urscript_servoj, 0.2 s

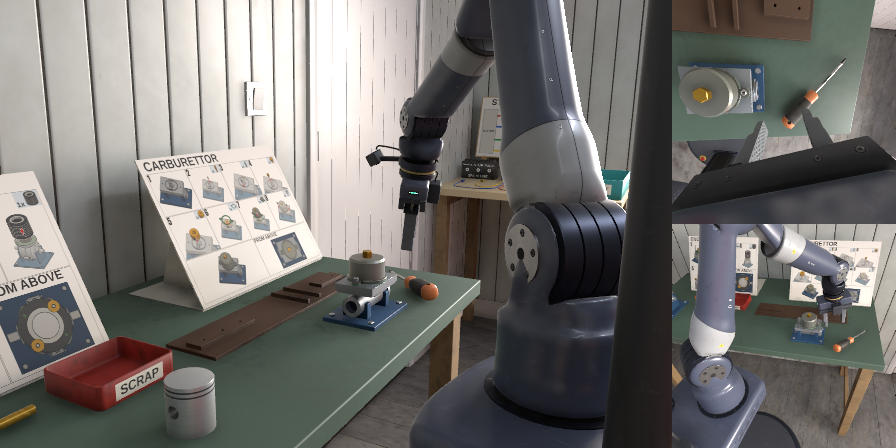R joints 35 29 94 1 46 -65, 439 -261 125, 17 -10 -98, 48 -86 17, 52. Torso joints 480. Base. Camera -160 664 382, 63 -75 -21, -77 -64 0
servoj([0.6131, 0.4994, 1.6335, 0.0260, 0.8112, -1.1417])
rq_move(135)
set_torso([0.480])
set_base([0.000, 0.000, 0.0000])

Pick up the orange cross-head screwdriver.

servoj([0.6439, 0.5058, 1.6715, 0.0445, 0.7246, -0.8734])
